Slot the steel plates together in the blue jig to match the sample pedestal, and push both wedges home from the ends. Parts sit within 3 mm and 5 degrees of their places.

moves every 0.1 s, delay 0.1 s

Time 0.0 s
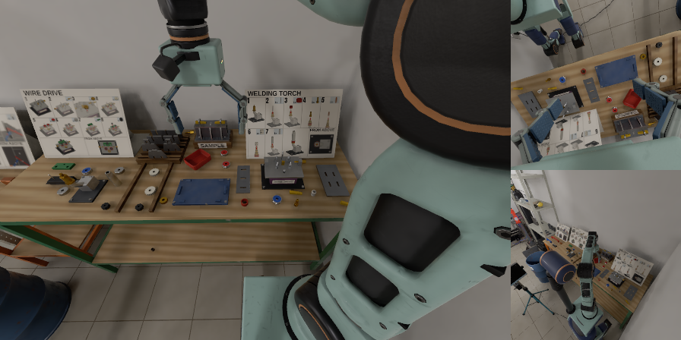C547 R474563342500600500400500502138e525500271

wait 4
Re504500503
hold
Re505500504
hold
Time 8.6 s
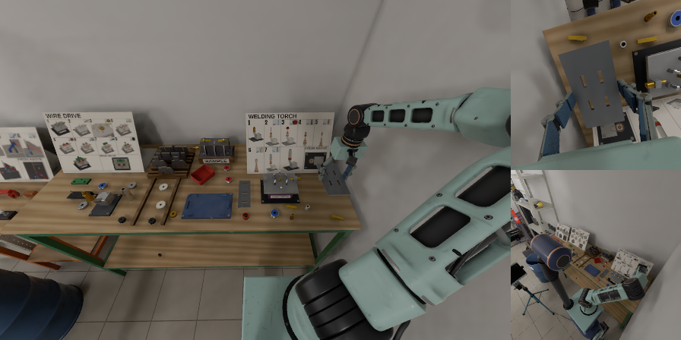C547 R582639369500600500400500499089e592529292

R499479500e500480500
R499484500e501482502
R500491499e501490502
hold
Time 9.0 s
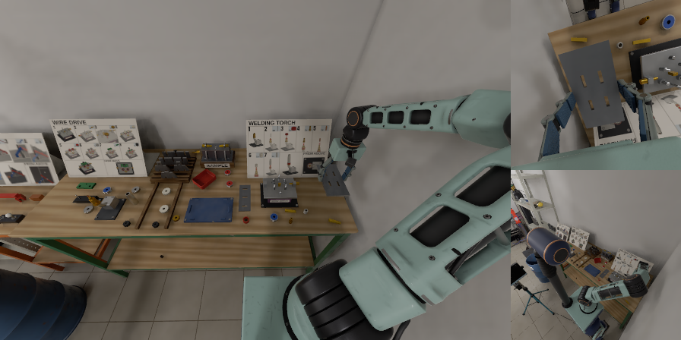C547 R582641369500600500400500499089e593530292

hold
R499496500
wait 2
B500501500
B500503500
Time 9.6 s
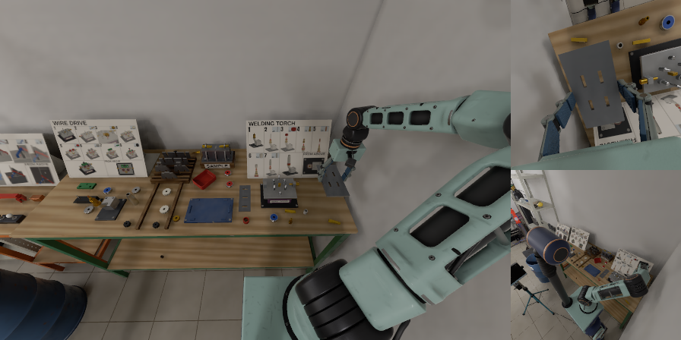C547 R582641369500600500400500499089e593529292

B500506500
B500508500
B501511500
B501514500
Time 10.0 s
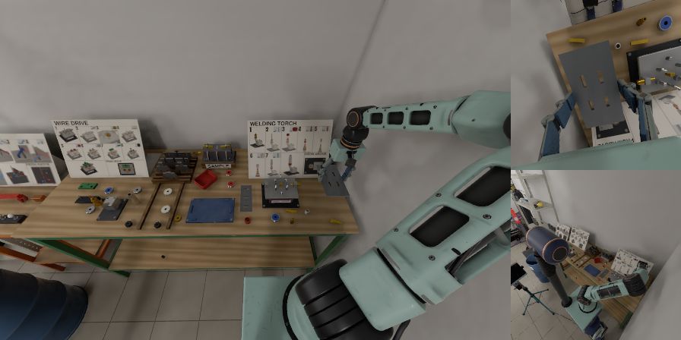C547 R582641369500600500400500499089e592529292

B500517500
B500519500
B501521500
B501523500
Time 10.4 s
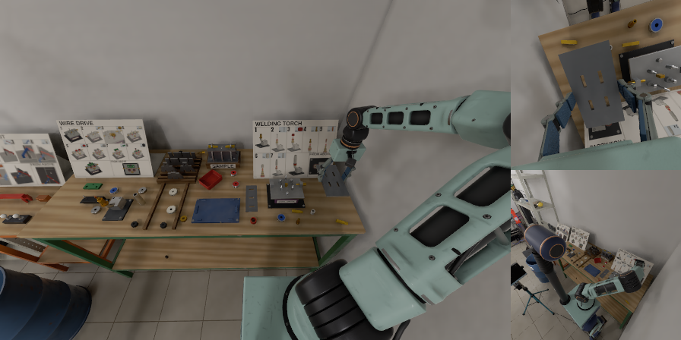C547 R582641369500600500400500499089e593530292

B501526501
B501528501
B501530500
B501532500
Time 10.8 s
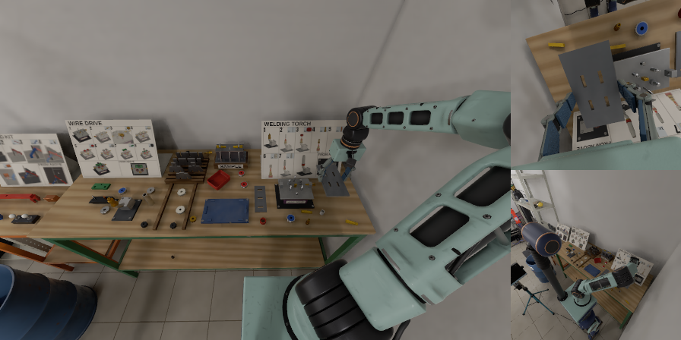C547 R582641369500600500400500499089e593530292

B501533500
B501534500
B501535500
B501537501
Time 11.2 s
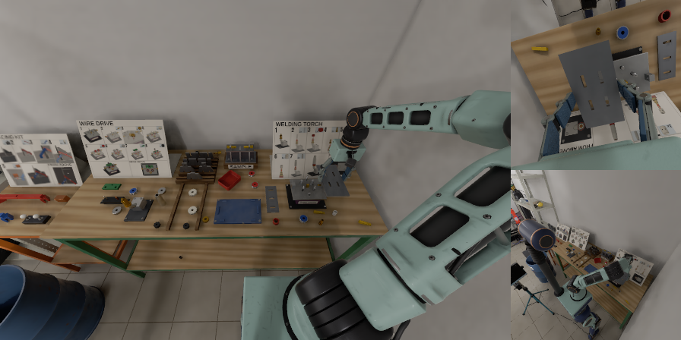C547 R582641369500600500400500499089e591529292

B501538501
B501539500
B501539500
B501540500
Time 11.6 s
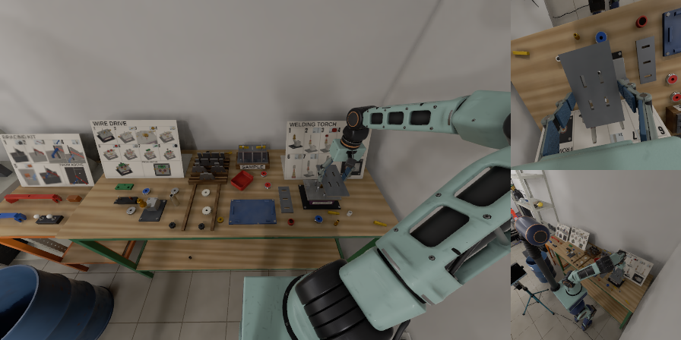C547 R582641369500600500400500499089e591529292

B502540500
B502539500
B501539501
B501539501
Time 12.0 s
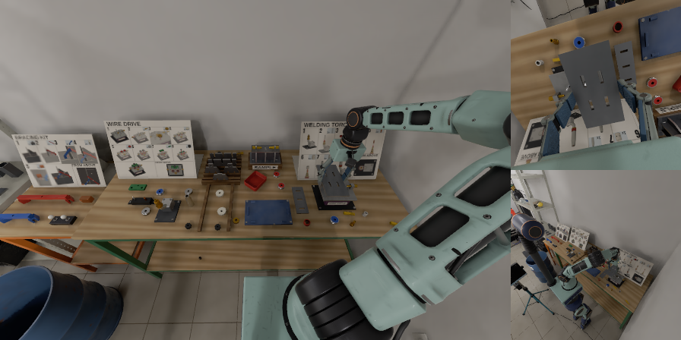C547 R582641369500600500400500499089e593529292

B501539500
B501537500
B501537500
B501536500
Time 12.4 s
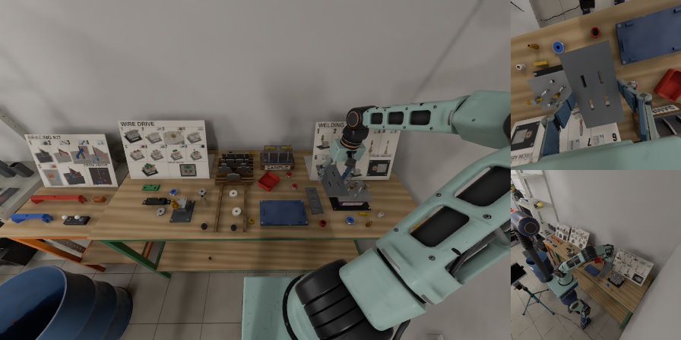C547 R582641369500600500400500499089e590529292

B501534501
B501533501
B501532500
B501530500
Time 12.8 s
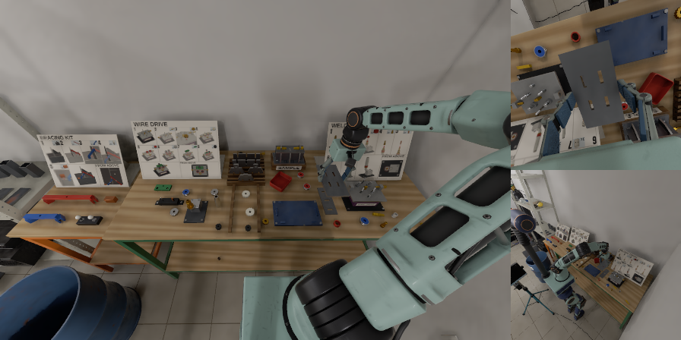C547 R582641369500600500400500499089e591529292

B501527500
B501525500
B501523500
B501522500
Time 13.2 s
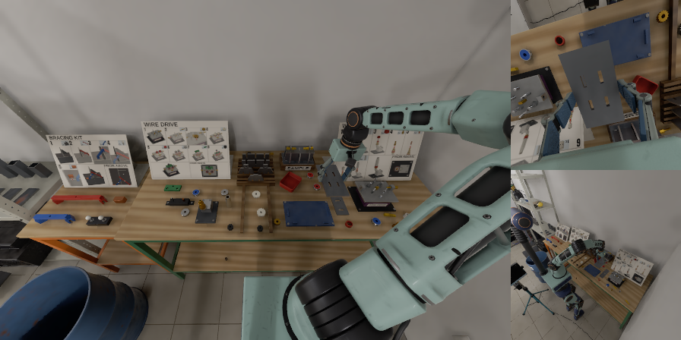C547 R582641369500600500400500499089e592529292

B500519500
B500516500
B500514501
B501512501
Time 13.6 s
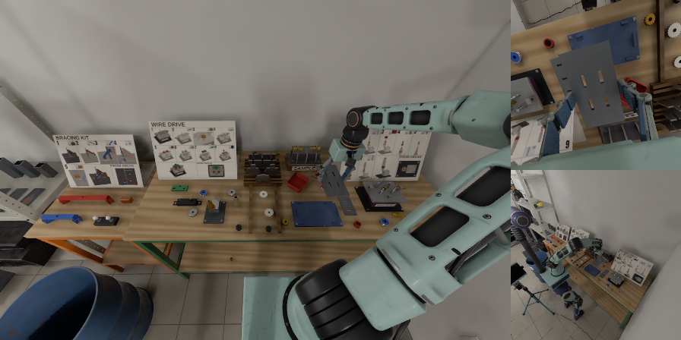C547 R582641369500600500400500499089e592529292

B501509500
B500505500
B500502500
hold
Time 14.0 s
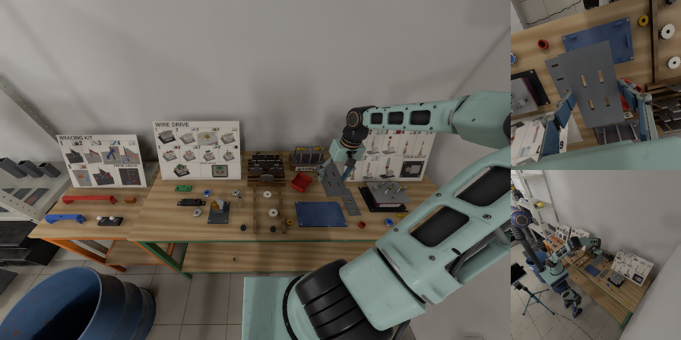C547 R582641369500600500400500499089e593529292

hold
hold
hold
R498502494500512500500
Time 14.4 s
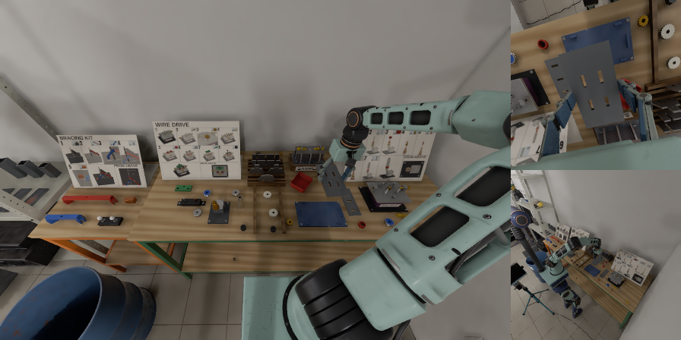C547 R582641369500600500400500499089e593529292

R496507489500523500500
R495509487500528500500
R495509487500528500500e491492500
R495509488500529500500e492493500
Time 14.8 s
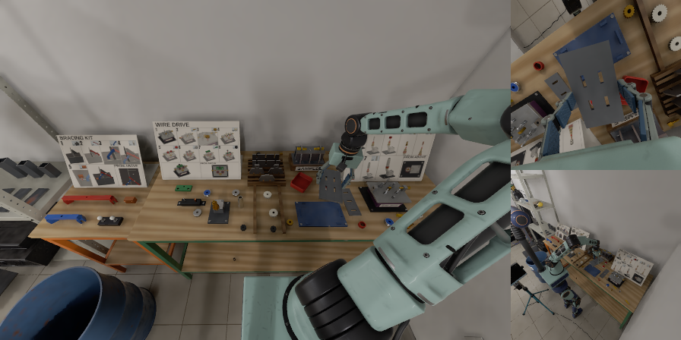C547 R580646364500600500407500537089e589526292

R495509488500529500500
R495508489500528500500
R495508489500528500500
R496507490500528500500
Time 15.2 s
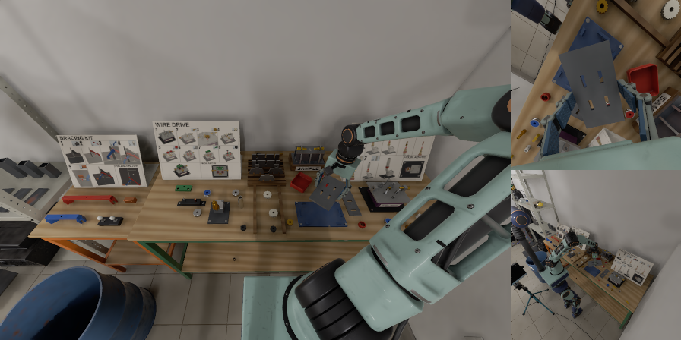C547 R578651359500600500432500574089e584523294

R497507491500528500500
R497507491500529500500e492496504
R497506492501529500500e492497504
R497506492500528500500e491497505
